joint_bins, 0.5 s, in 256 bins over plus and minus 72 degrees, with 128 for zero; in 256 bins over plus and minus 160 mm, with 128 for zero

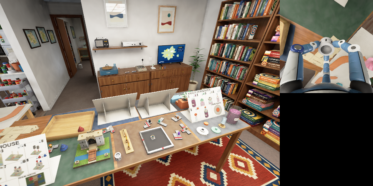R joints -24 46 -15 70 10 66 -79, 611 151 192, 0 -2 -100, 3 100 -2, 38, tips 0 -27 146, 23 13 146, -23 13 146. Torso joints 580. Base. Camera -213 -651 801, 84 -26 -47, -31 -95 -2

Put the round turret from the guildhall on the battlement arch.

128 128 128 128 128 128 128 41 128 128 128 128 128 128 128 128 128 128 129 72 128
